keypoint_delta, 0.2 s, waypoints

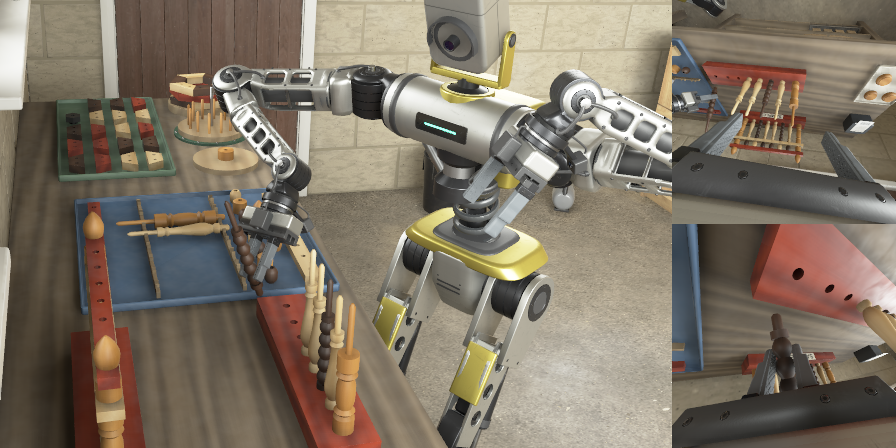R -108 801 1462, -30 75 -59, 82 -11 -56, 23. L 247 523 1182, -53 85 -6, 11 0 -99, 110. Base. Camera 918, 3 43 90, 100 -6 0

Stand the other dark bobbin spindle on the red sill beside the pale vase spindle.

R589526441500444443464452473 L500499500502500500501501500 B501500500
